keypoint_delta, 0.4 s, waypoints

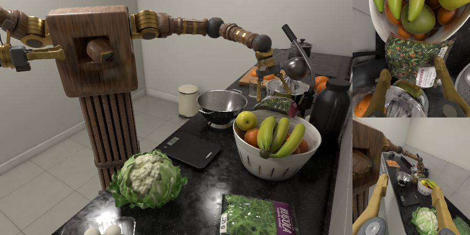R -367 180 733, 89 7 45, 46 -9 -89, 100. L 378 416 874, 25 91 -34, -94 31 14, 100. Camera 621, -2 50 87, 100 3 0

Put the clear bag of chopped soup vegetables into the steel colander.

R500500500500500500500500500 L505535495501501499500500500
